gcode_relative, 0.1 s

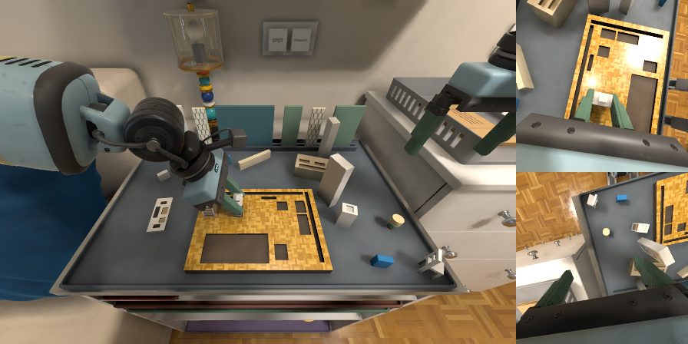R 474 -320 201, 0 0 -100, 0 100 0, 110. L 460 43 66, 6 -46 -89, -100 1 -7, 29. Base. Head 0 45. Camera 223 0 392, 71 0 -71, 0 -100 0

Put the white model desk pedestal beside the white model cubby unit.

T2 G91 G1 X-1.4 Y-1.5 Z0.0 A0.0 B0.0 C0.0 S26.4
